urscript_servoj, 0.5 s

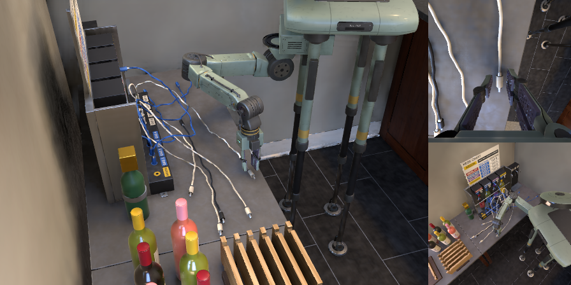R joints -19 99 -85 116 99 -88 17, 319 435 821, -2 4 -100, -88 -47 0, 28. Torso joints 583. Base. Camera 290 1692 1924, 10 -78 -62, -99 -10 -3
servoj([-0.3229, 1.7201, -1.4896, 2.0222, 1.7267, -1.5398, 0.2937])
rq_move(195)
set_torso([0.583])
set_base([0.000, 0.000, 0.0000])

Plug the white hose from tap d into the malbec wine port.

servoj([-0.3242, 1.7064, -1.5330, 2.0314, 1.6952, -1.5056, 0.3072])
rq_move(210)
